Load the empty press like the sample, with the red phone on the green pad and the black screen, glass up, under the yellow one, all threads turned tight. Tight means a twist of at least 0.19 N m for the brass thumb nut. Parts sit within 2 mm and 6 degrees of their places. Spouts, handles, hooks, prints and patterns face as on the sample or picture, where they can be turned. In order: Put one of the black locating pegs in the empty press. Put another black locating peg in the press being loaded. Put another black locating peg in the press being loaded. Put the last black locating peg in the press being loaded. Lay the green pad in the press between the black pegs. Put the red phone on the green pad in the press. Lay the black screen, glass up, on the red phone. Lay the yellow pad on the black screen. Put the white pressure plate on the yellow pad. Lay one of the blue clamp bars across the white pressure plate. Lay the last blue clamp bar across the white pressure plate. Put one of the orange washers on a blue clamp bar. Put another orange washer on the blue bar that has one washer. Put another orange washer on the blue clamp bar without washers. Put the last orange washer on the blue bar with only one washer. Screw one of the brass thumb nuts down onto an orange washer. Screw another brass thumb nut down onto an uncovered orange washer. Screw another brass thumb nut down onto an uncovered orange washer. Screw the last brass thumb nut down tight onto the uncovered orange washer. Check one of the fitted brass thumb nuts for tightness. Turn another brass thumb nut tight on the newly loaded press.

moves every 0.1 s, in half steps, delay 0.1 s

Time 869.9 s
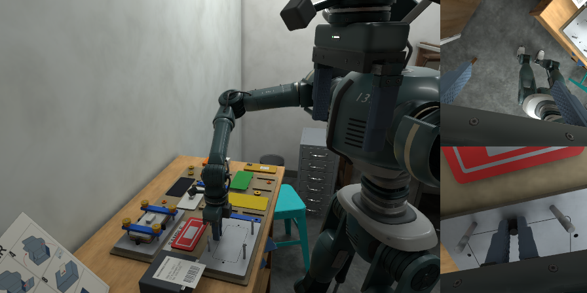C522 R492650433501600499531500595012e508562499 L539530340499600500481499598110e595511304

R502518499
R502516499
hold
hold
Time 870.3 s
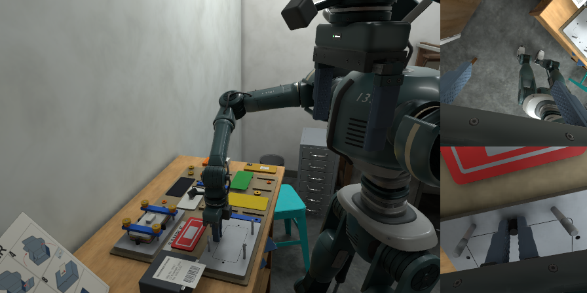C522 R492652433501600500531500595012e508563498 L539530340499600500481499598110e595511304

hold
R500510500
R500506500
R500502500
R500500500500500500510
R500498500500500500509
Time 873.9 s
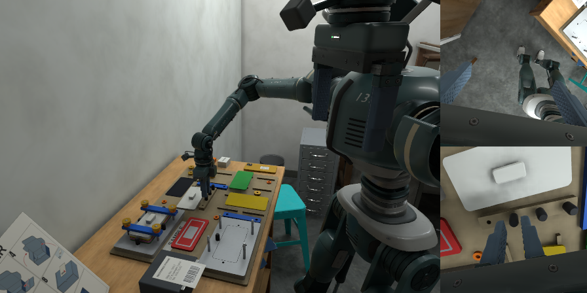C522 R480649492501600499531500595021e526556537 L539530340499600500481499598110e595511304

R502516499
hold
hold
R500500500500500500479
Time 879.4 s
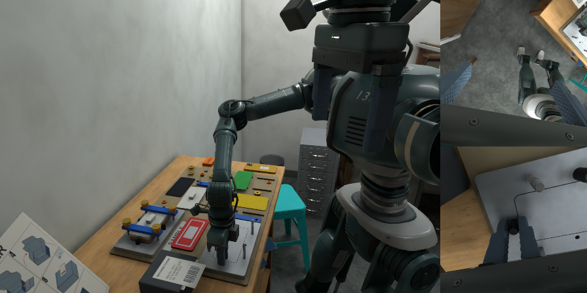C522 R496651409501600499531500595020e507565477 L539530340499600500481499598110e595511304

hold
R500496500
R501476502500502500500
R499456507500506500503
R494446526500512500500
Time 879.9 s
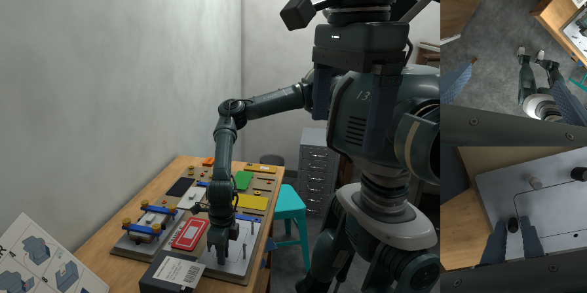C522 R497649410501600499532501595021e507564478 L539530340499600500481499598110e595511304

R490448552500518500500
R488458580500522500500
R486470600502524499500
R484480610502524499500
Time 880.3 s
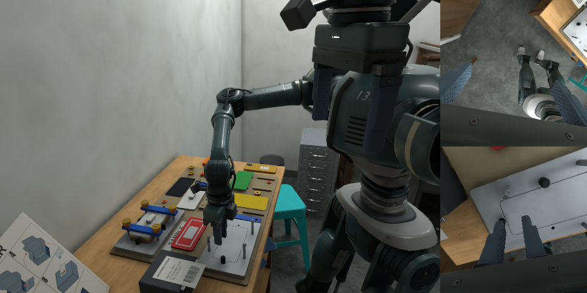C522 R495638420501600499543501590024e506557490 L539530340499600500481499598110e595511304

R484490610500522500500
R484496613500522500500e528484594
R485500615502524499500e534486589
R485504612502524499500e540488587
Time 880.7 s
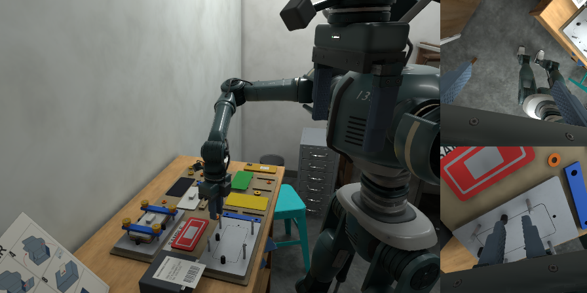C522 R491635444500600499558501582024e510553511 L539530340499600500481499598110e595511304

R485506612500522500500
R484508610500522500500
R483508611502522499500
R485512612502522499500
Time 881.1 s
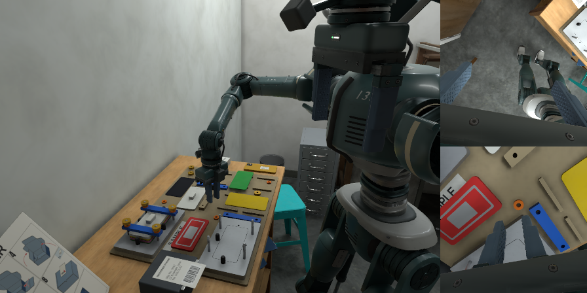C522 R488636468500600499571501571024e520551529 L539530340499600500481499598110e595511304

R484512610502522499500
R486510600500522500500
R488510588500524500500
R490508568502524499500
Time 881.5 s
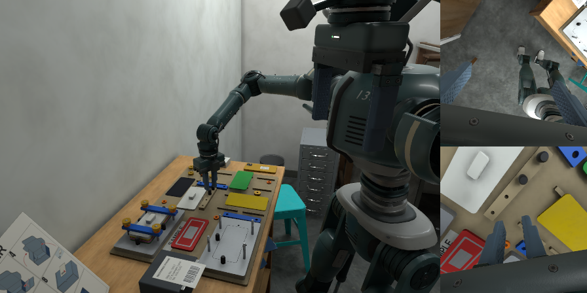C522 R485639491500600499582500558024e531552541 L539530340499600500481499598110e595511304

R493506545502520499500
R497502523501512502500
R498500508
hold
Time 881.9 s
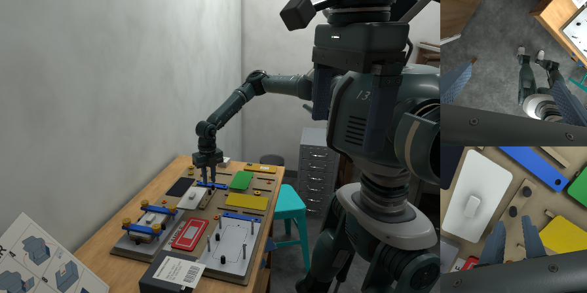C522 R483640502500600499589500545024e535552545 L539530340499600500481499598110e595511304

R499500498500500500500
hold
hold
R499518498e492502493
R499538498e487506489
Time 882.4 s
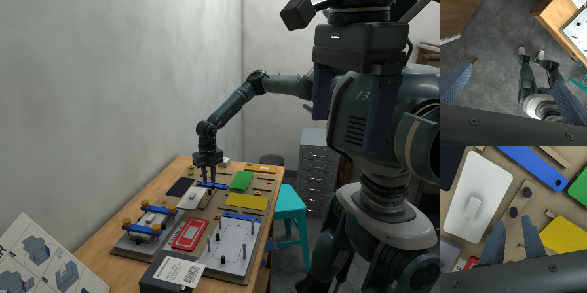C522 R483640502500600499589500545024e535552544 L539530340499600500481499598110e595511304

R500548500e486512487
R500546500
R502538499
R500528500
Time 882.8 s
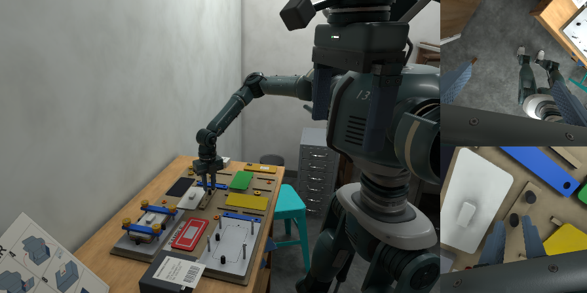C522 R483649502500600499589500545024e532555542 L539530340499600500481499598110e595510304

R500514500
hold
R500500500
hold
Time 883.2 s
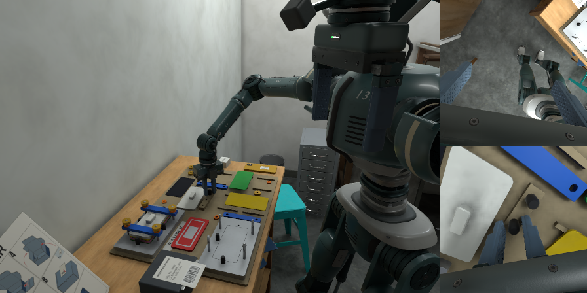C522 R483653502500600499589500545024e531556541 L539530340499600500481499598110e595510304

R500500500500500500476
hold
hold
hold
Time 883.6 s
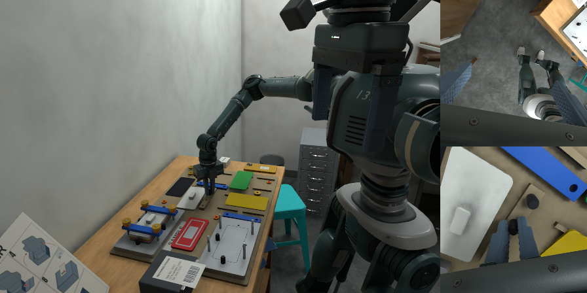C522 R483653502500600499589500545013e531556541 L539530340499600500481499598110e595511304

R500496500
R502482496
R505466488
R515462462
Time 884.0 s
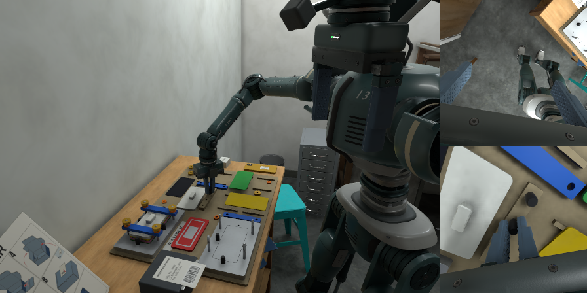C522 R483650502500600500589500545012e532556542 L539530340499600500481499598110e595511304

R525466435
R533476417
R537480403e466494469
R541484398e458492459
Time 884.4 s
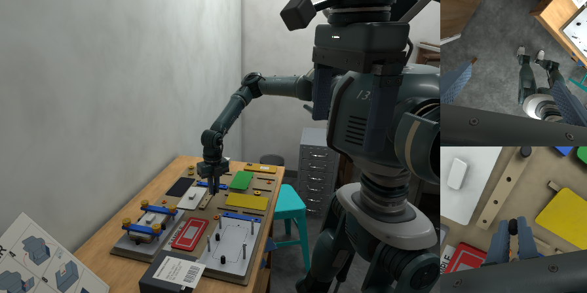C522 R490643484500600500589500545012e528553538 L539530340499600500481500598110e595511304

R543486397e459498456
R545488396e458510446
R544492395e455512436
R542496396e454508432
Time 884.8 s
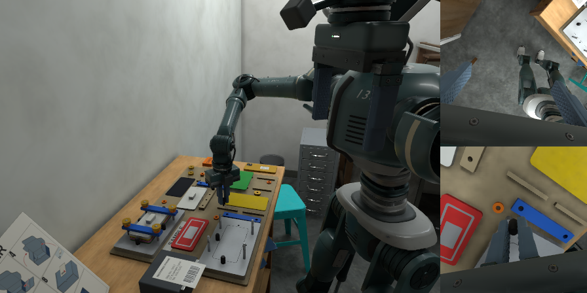C522 R498641465500600500589500545012e521554531 L539530340499600500481500598110e595510304

R541496398e457510423
R542498396e460512417
R542502400
R539506407
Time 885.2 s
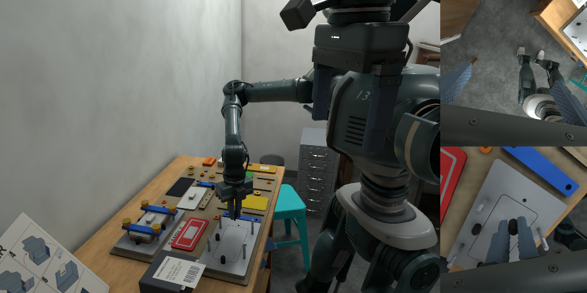C522 R507641442501600500589500545012e512556514 L539530340499600500481499598110e595511304

R531512420
R522520446
R513522467
R506514487
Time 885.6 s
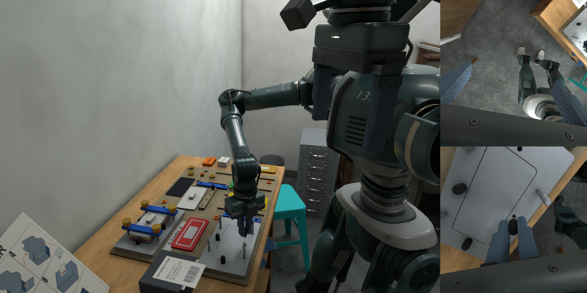C522 R513644427501600500589499545012e507561498 L539530340499600500481499598110e595511304

hold
hold
R498512501
R498522501
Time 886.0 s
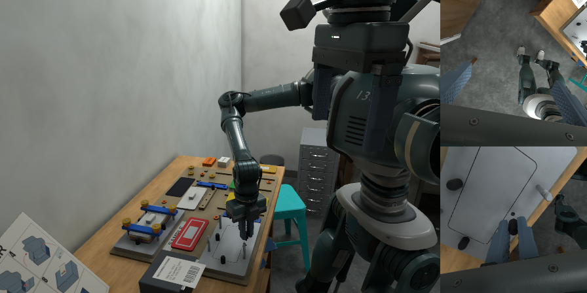C522 R514645426501600500589500545012e507562496 L539530340499600500481499598110e595511304

R498524501
R500518500
R500516500
R500514500
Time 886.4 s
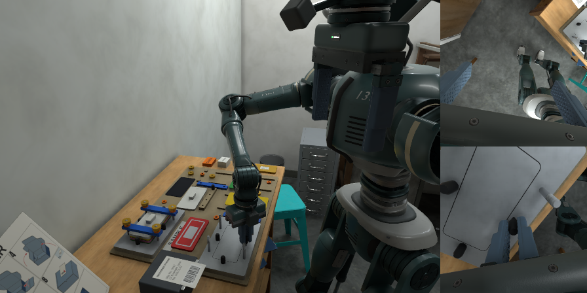C522 R514650427501600500589499545012e508565495 L539530340499600500481499598110e595511304

hold
R500504500
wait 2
R500510500
R500518500
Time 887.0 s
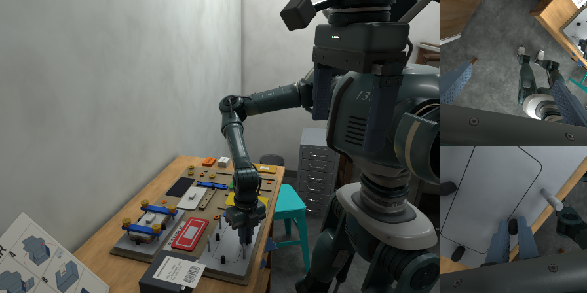C522 R514651427501600500589500545012e508566495 L539530340499600500481499598110e595511304

R500520500
R500516500
R500518500
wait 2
R500512500
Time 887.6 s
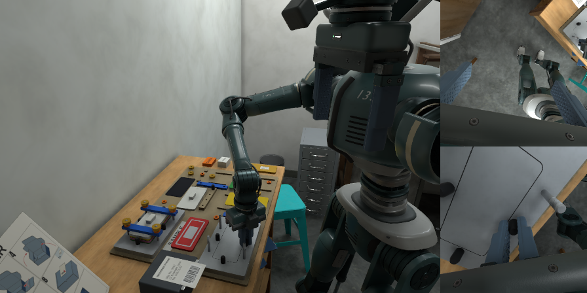C522 R514652427500600500589500545012e508566495 L539530340499600500481499598110e595511304

R500506500
R500502500
R500500500500500500510
R500500500500500500509
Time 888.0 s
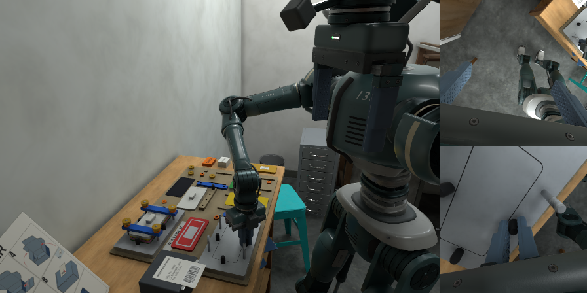C522 R514652427501600500589500545012e508566495 L539530340499600500481499598110e595511304

hold
hold
R500496500
R500478500
R498462504500500500503
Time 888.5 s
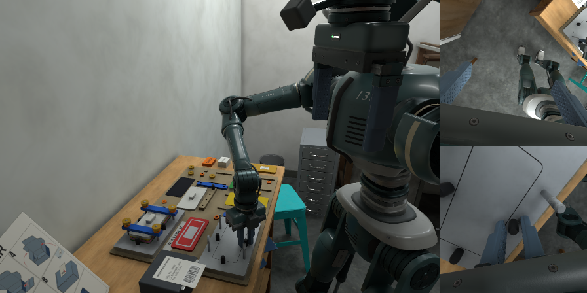C522 R514651427501600500589499545021e508565495 L539530340499600500481499598110e595511304

R491462524
R485470550e504468548
R476478576
R469484591
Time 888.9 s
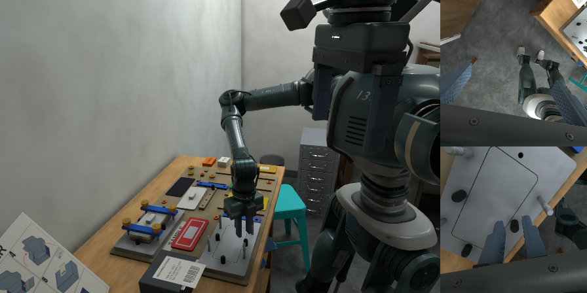C522 R512644432500600500589500545024e508561501 L539530340499600500481499598110e595511304

R468490601
R467492604
R467494604
R467496604
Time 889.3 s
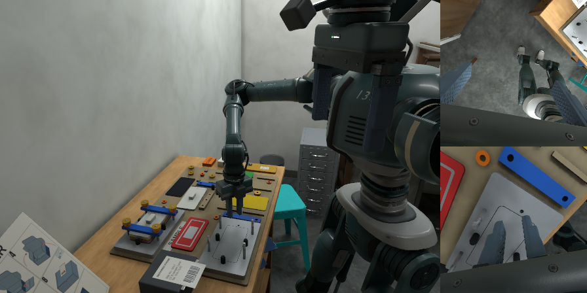C522 R505641453500600499589500545024e515556521 L539530340499600500481499598110e595511304

R466498602
R466498602
R466498602e549484555
R465498605e546486545
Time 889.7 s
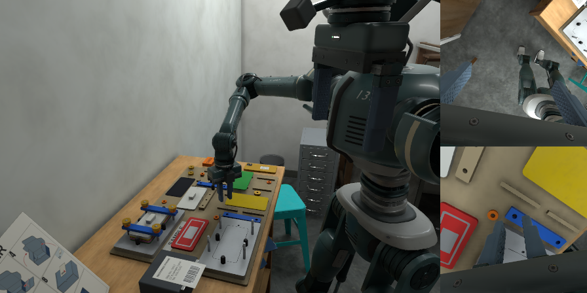C522 R497641478500600499589500545024e529552539 L539530340499600500481499598110e595511304

R466500602
R468500601
R471502590
R473500582
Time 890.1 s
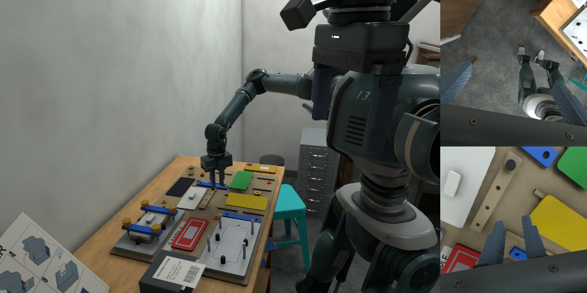C522 R490640500500600499589500545024e538551547 L539530340499600500481499598110e595511304

R480500562
R486500540
R493500520
R497500506
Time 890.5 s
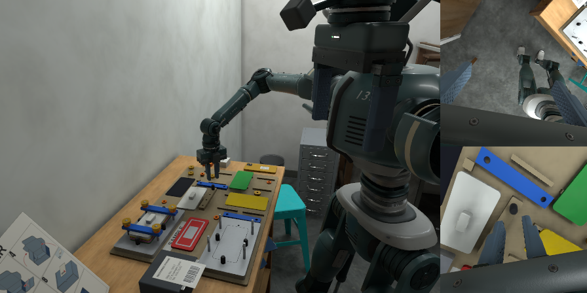C522 R486640511500600499589500545024e541551549 L539530340499600500481499598110e595511304

hold
hold
R502518499
R502536499499500498500
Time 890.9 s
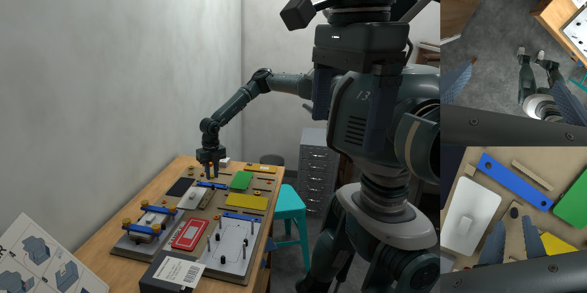C522 R486641512500600499589500545024e541552549 L539530340499600500481499598110e595511304

R502546499
R500544500
R502538499
R500528500e488504491
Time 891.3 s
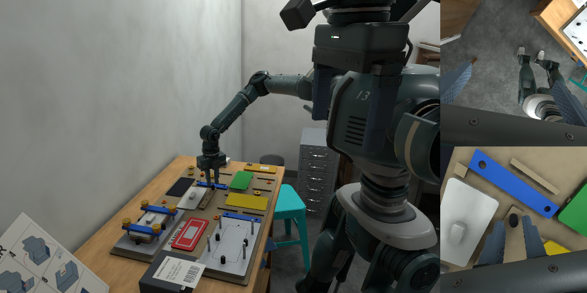C522 R486649512501600499589500545024e538554547 L539530340499600500481499598110e595511304

R500514500
R500504500
hold
hold
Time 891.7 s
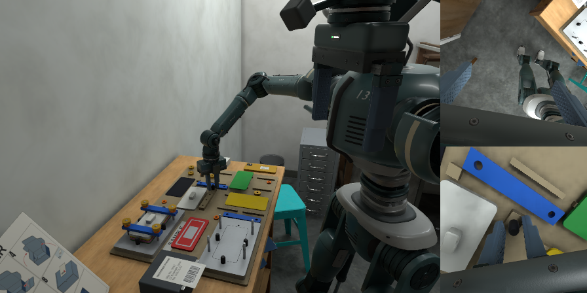C522 R486653511501600499589500545024e537555546 L539530340499600500481499598110e595510304

R500500500500500500476
hold
hold
hold
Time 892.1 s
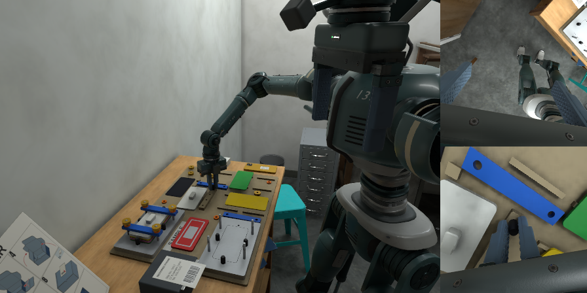C522 R486653511501600499589500545013e537555546 L539530340499600500481499598110e595511304

hold
hold
R500496500
R501482497
R503466489
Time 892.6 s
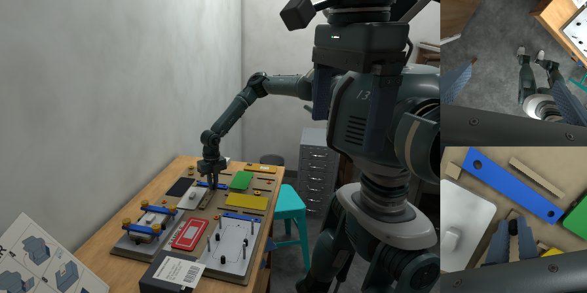C522 R486651511501600499589500545012e537554546 L539530340499600500481499598110e595511304

R512462468
R521466444
R530472423
R534476407
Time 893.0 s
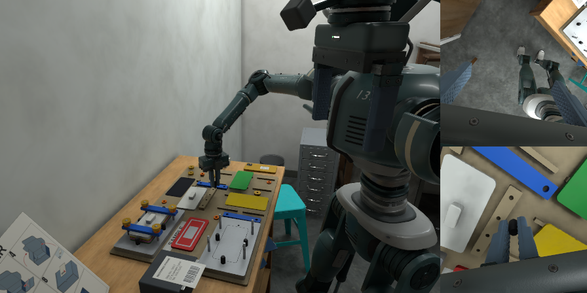C522 R490644500501600499589500545012e537552546 L539530340499600500481499598110e595511304

R538482400e463496471
R539486399e456494463
R540490401
R538492400
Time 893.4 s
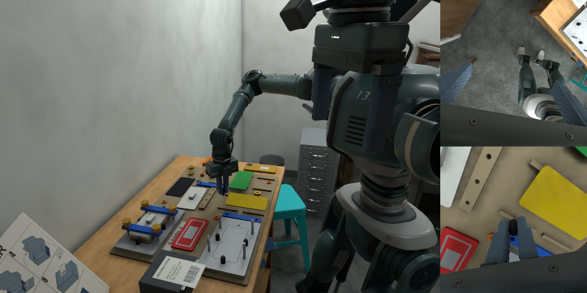C522 R498641479501600500589500545012e528552539 L539530340499600500481499598110e595510304

R538498398
R539502402
R535506411
R529510426498502501500
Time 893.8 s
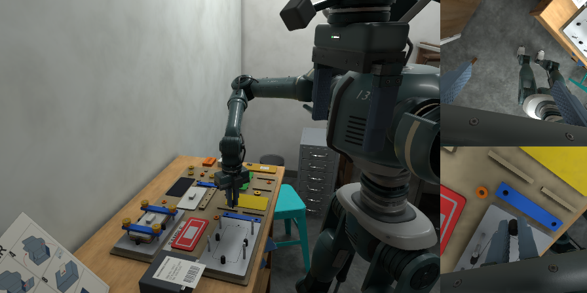C522 R506641460501600500589499545012e520554529 L539530340499600500481500598110e595511304

R520518450e476514458
R511522471e485512469
R505516488e493508483
hold
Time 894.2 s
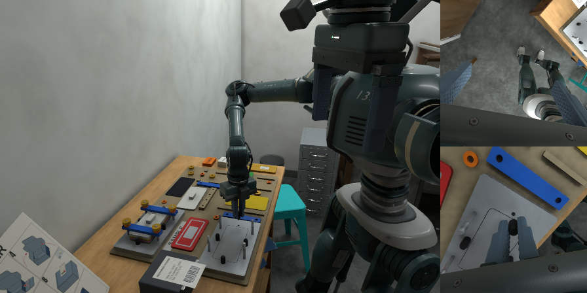C522 R510644450501600499590500544012e514557519 L539530340499600500481499598110e595511304

hold
hold
hold
R498512501
R497522502500498500500
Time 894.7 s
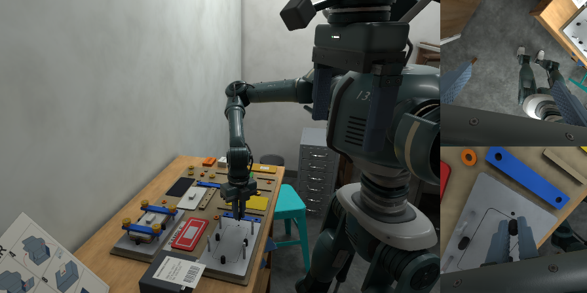C522 R509645450501600499590500545012e514558519 L539530340499600500481499598110e595511304

R498524501
R500518500
R502516499
R500514500
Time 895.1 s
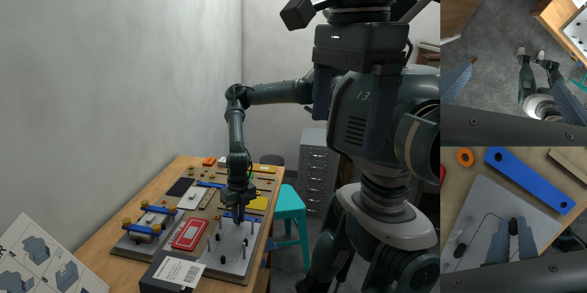C522 R509650451501600499589500545012e514561518 L539530340499600500481499598110e595511304

hold
hold
hold
R500510500
R500516500
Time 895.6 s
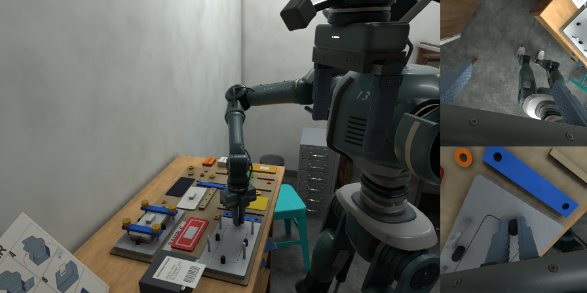C522 R509651451501600499589500545012e514561517 L539530340499600500481499598110e595511304

R501518497
R501514497
R502514499
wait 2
R502510499
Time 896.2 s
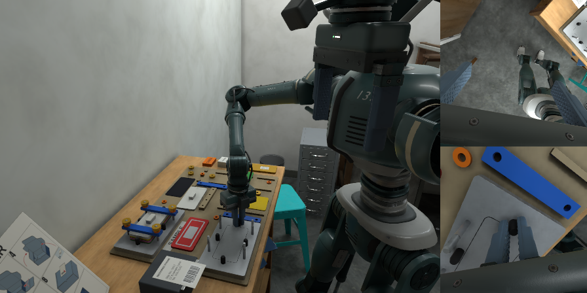C522 R509652451500600499589500545012e514562517 L539530340499600500481499598110e595511304

R500506500
R500502500
R499500498497500499510
R499498498498500501509
R500498500500500500500
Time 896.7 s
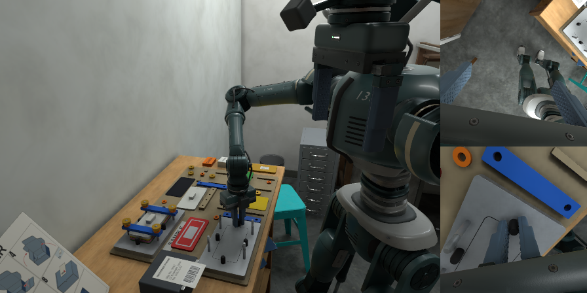C522 R509652451501600498589500545019e514562517 L539530340499600500481499598110e595511304

hold
R500496500
R500480500
R500460500
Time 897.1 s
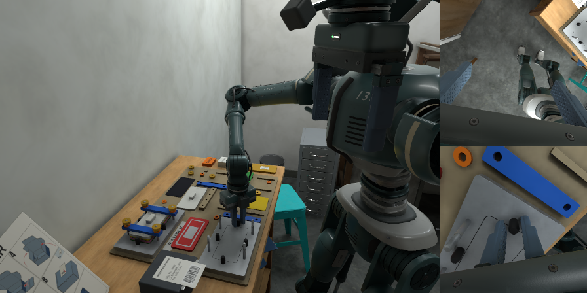C522 R509651451501600499589500545021e514562517 L539530340499600500481499598110e595511304

R500448504500504500500
R500446512500508500540
R502458531500514500540
R505472557500522500540e533474557
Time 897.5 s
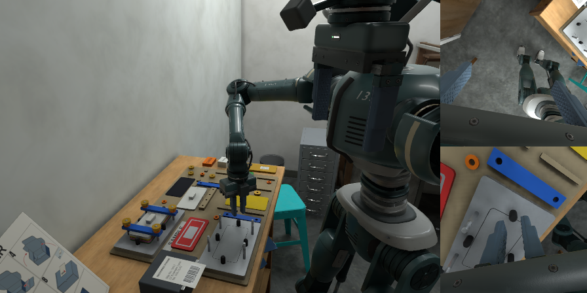C522 R509640452500600498591500542026e515557521 L539530340499600500481499598110e595511304

R507484581499526498540
R508490595499526498540
R509496601500524500537
R510498602500524500500
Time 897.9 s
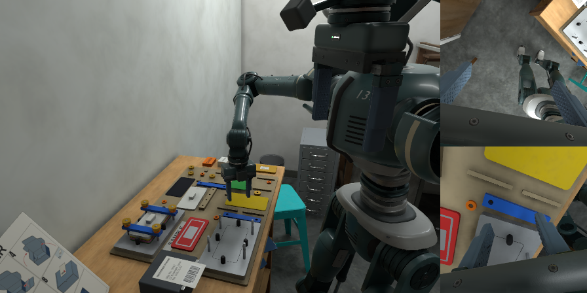C522 R511637470501600497597500524062e526553536 L539530340499600500481499598110e595510304

R509500605501526497500
R508500603501526497500
R508502603500526500500
R508502603500524500500
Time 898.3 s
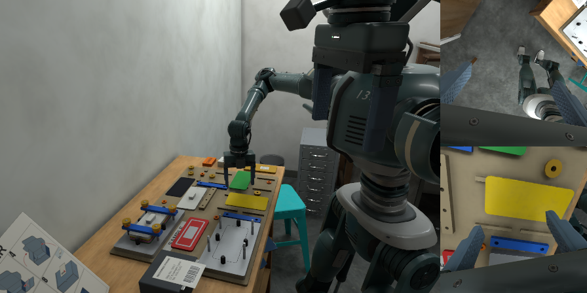C522 R513637495501600497600499503085e550551554 L539530340499600500481499598110e595510304

R508504603500524500500
R508504599500526500500
R507504590500526500500
R505504578502524499500
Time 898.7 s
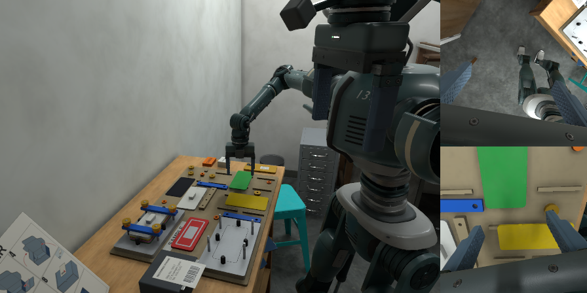C522 R514637515500600496599499486085e565550559 L539530340499600500481499598110e595510304

R503504558502526499500e540502505
R504502539500524500500
R502500520500514500500
hold
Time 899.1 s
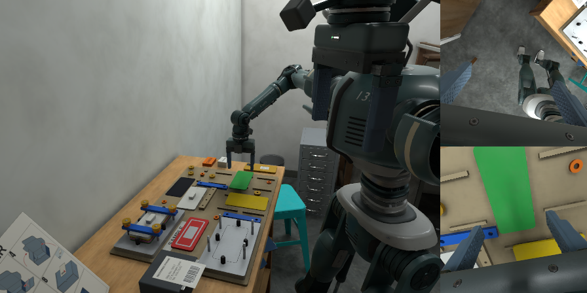C522 R515638526500600496595499469085e575550561 L539530340499600500481499598110e595511304

hold
R500516500
R501534502
R500548500
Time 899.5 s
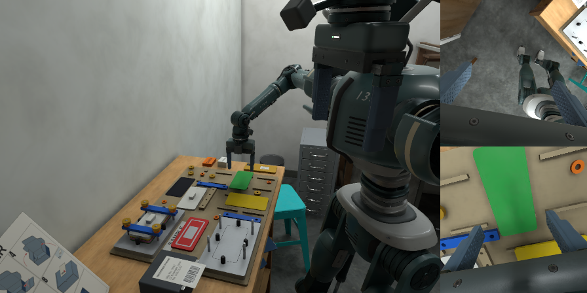C522 R515641526500600496595499469085e573550561 L539530340499600500481499598110e595511304

R498554501503500501500
R500552500
R500544500
R499532498
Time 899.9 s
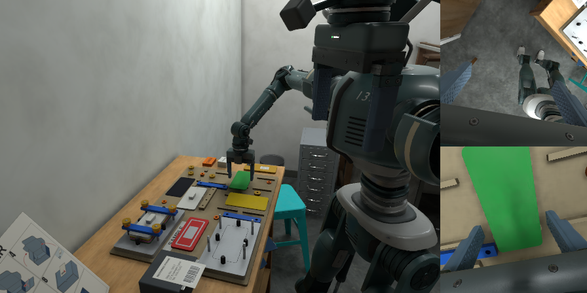C522 R515651526500600498595500469085e567551560 L539530340499600500481499598110e595511304

R501522497
R500512500
hold
R500500500
